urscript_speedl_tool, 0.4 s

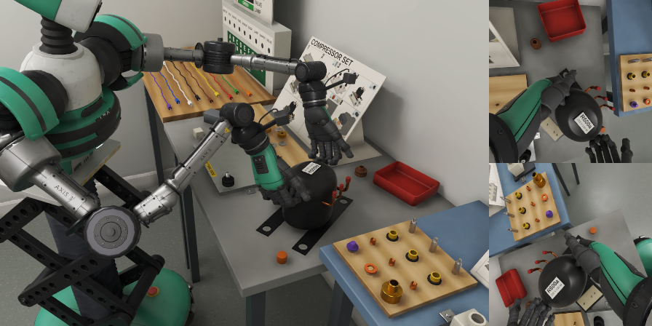R 123 546 766, 71 54 46, -7 70 -71, 0, tips 65 96 80, 23 81 105, 5 71 107, -12 67 101, -31 68 91. L 181 545 843, -27 57 -78, -60 -73 -32, 0, tips 64 -96 80, 23 -80 105, 5 -65 102, -12 -73 105, -31 -69 91. Base. Camera 1485, 0 55 84, 100 1 0

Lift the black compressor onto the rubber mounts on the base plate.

speedl(in_tool([-0.003, 0.044, 0.008, 0.18, -0.16, -0.14]), a=5) # right
rq_move(255) # right
set_thumb([0.000, 0.000, 0.000]) # right
set_index([0.000, 0.000, 0.000]) # right
set_middle([0.001, 0.025, 0.007]) # right
set_ring([-0.002, 0.010, 0.005]) # right
set_little([0.000, 0.000, 0.000]) # right
speedl(in_tool([-0.016, -0.031, -0.017, 0.08, 0.19, -0.10]), a=5) # left
rq_move(255) # left
set_thumb([0.000, 0.000, 0.000]) # left
set_index([0.000, 0.000, 0.000]) # left
set_middle([-0.003, -0.041, 0.018]) # left
set_ring([-0.001, -0.005, 0.001]) # left
set_little([0.000, 0.000, 0.000]) # left
set_base([0.001, 0.000, -0.001])
